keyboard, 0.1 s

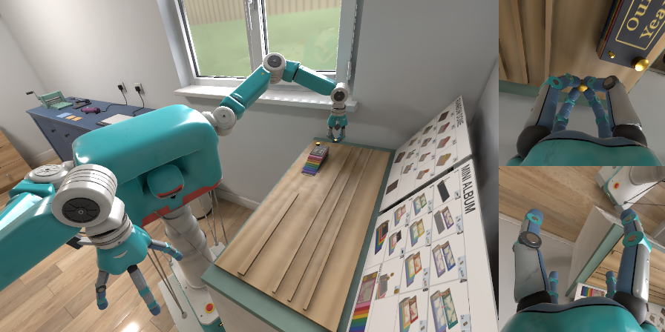R -258 403 253, -1 100 0, 80 1 60, 126, tips 0 -73 123, 72 0 123, 0 72 123, -72 0 123. L 325 543 950, -1 100 2, -89 0 -45, 11, tips 0 12 122, 12 0 122, 0 -12 122, -12 0 122. Base. Camera 611, -7 56 83, 99 13 0

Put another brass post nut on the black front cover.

L> a6 r4 s2 q11 x11
